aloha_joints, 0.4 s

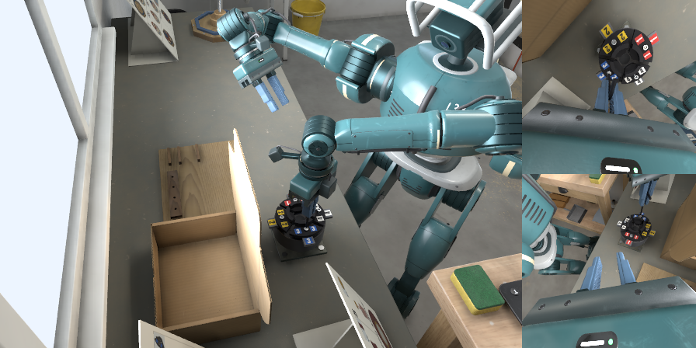R joints 121 85 -93 111 -38 89 -53, 337 -275 277, 0 71 -70, 100 0 0, 28. L joints 125 -6 -122 69 -43 76 154, 472 -63 171, 0 0 -100, -100 -10 0, 5. Torso joints 317. Base. Camera 985 250 878, -52 -47 -71, -68 74 2
[2.183, -0.103, -2.128, 1.207, -0.755, 1.324, 2.688, 0.04, 2.109, 1.484, -1.628, 1.937, -0.667, 1.553, -0.925, 0.25, 0.317, 0.000, 0.000, 0.000]

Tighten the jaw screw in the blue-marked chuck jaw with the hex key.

[2.169, -0.103, -2.134, 1.219, -0.766, 1.304, 2.682, 0.00, 2.109, 1.484, -1.628, 1.937, -0.667, 1.553, -0.925, 0.25, 0.317, 0.000, 0.000, 0.000]
